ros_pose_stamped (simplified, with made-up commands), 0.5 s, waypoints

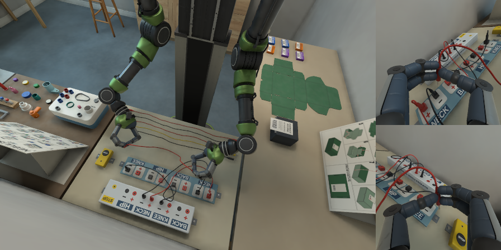R 441 -171 135, 91 38 -18, 42 -78 47, 0, tips 0 -9 126, 12 7 130, -12 8 130. L 464 128 139, 81 -54 -24, -58 -68 -45, 0, tips 0 9 126, 12 -8 130, -12 -8 130. Base. Camera 664 124 810, -52 -10 -85, -28 96 6
right_pose: {position: {x: 0.4405, y: -0.1710, z: 0.1352}, orientation: {x: 0.693, y: 0.332, z: 0.639, w: 0.032}}
right_gripper: {position: 0.0000}
right_thumb: {thumb_x: 0.0000, thumb_y: -0.0091, thumb_z: 0.1255}
right_index: {index_x: 0.0115, index_y: 0.0074, index_z: 0.1305}
right_middle: {middle_x: -0.0115, middle_y: 0.0083, middle_z: 0.1305}
left_pose: {position: {x: 0.4639, y: 0.1278, z: 0.1392}, orientation: {x: 0.678, y: -0.399, z: 0.616, w: 0.033}}
left_gripper: {position: 0.0000}
left_thumb: {thumb_x: 0.0000, thumb_y: 0.0088, thumb_z: 0.1256}
left_index: {index_x: 0.0115, index_y: -0.0075, index_z: 0.1303}
left_middle: {middle_x: -0.0115, middle_y: -0.0082, middle_z: 0.1298}
base: {forward: 0.0000, left: 0.0000, turn_left: 0.000}

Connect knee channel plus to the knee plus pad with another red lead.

right_pose: {position: {x: 0.5040, y: -0.1119, z: 0.1306}, orientation: {x: 0.711, y: 0.030, z: 0.702, w: 0.021}}
right_thumb: {thumb_x: 0.0000, thumb_y: 0.0069, thumb_z: 0.1141}
right_index: {index_x: 0.0115, index_y: -0.0077, index_z: 0.1198}
right_middle: {middle_x: -0.0115, middle_y: -0.0087, middle_z: 0.1185}
left_pose: {position: {x: 0.5923, y: 0.0717, z: 0.1433}, orientation: {x: 0.700, y: -0.121, z: 0.699, w: 0.082}}
left_gripper: {position: 0.0004}
left_thumb: {thumb_x: 0.0000, thumb_y: -0.0073, thumb_z: 0.1134}
left_index: {index_x: 0.0115, index_y: 0.0083, index_z: 0.1191}
left_middle: {middle_x: -0.0115, middle_y: 0.0077, middle_z: 0.1197}
base: {forward: -0.0001, left: 0.0001, turn_left: 0.000}
